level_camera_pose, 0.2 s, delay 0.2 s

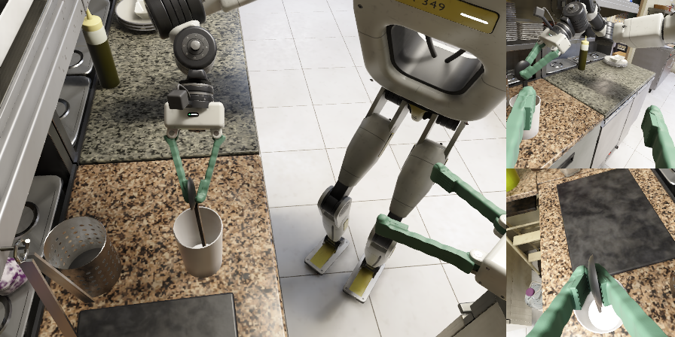R -89 572 415, 1 66 -75, -100 0 -1, 0. L 238 463 336, -66 16 74, 75 0 67, 124. Camera 816, 2 77 64, 100 -2 0
R478643354501566425400500499000 L560616334434516574575500567124

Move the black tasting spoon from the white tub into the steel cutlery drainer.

R478623354482566427402498522000
